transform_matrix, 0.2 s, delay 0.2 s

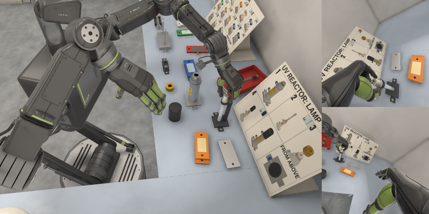R 360 -170 416, 0 0 -100, 100 0 0, 96, tips 15 -12 123, 21 106 124, 4 106 125, -13 107 122, -28 104 102. L 605 120 168, 0 -2 -100, -87 49 0, 14, tips 15 -26 124, 15 -66 125, 7 -43 74, -10 -40 66, -22 -39 59. Base. Camera 524 -582 937, -16 60 -78, 97 25 0
right matrix: 0.000 1.000 -0.002 0.360 1.000 0.000 -0.001 -0.170 -0.001 -0.002 -1.000 0.416; gripper: 0.096; thumb: 0.015 -0.012 0.123; index: 0.021 0.106 0.124; middle: 0.004 0.106 0.125; ring: -0.013 0.107 0.122; little: -0.028 0.104 0.102
left matrix: -0.492 -0.870 -0.004 0.605 -0.870 0.492 -0.017 0.120 0.017 -0.004 -1.000 0.168; gripper: 0.014; thumb: 0.015 -0.026 0.124; index: 0.015 -0.066 0.125; middle: 0.007 -0.043 0.074; ring: -0.010 -0.040 0.066; little: -0.022 -0.039 0.059
base: 0.000 0.000 0.000

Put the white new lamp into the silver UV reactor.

right matrix: 0.000 1.000 -0.001 0.360 1.000 0.000 -0.002 -0.170 -0.002 -0.001 -1.000 0.416
left matrix: -0.492 -0.870 -0.005 0.605 -0.870 0.492 -0.017 0.120 0.017 -0.004 -1.000 0.168; gripper: 0.007; thumb: 0.015 -0.030 0.124; index: 0.016 -0.058 0.125; little: -0.021 -0.039 0.059
